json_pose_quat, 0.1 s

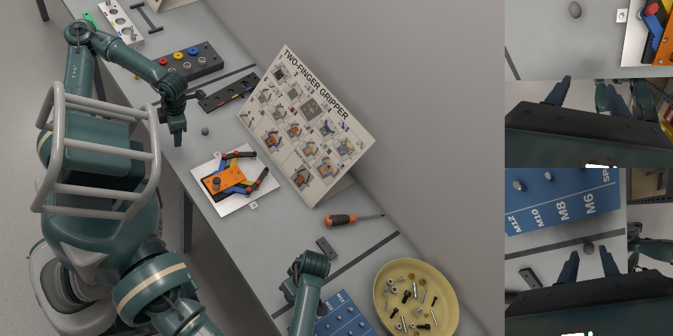R 371 -350 847, 1 -1 -100, -100 0 -1, 38. L 325 225 906, 0 0 -100, -26 -97 0, 65. Base. Camera -41 -488 1995, 39 38 -84, 82 -55 13
{"right": {"position": [0.371, -0.350, 0.847], "rotation": [0.001, 0.706, -0.708, 0.008], "gripper": 0.038}, "left": {"position": [0.325, 0.225, 0.906], "rotation": [0.001, 0.991, -0.131, 0.000], "gripper": 0.065}, "base": [0.000, 0.000, 0.000]}

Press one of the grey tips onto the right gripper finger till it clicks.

{"right": {"rotation": [0.002, 0.705, -0.710, 0.008]}}
